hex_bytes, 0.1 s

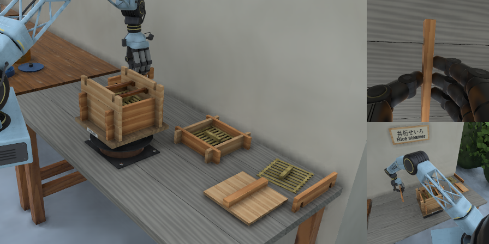R -165 676 1760, 8 99 -7, 66 -10 -74, 9, tips 0 -18 176, 30 14 178, 0 14 178, -30 14 178. Base. Camera 847, 3 46 89, 100 -6 0

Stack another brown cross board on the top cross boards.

7AA8A46E0800800800FFF800800800800800800800800800800800800800800800
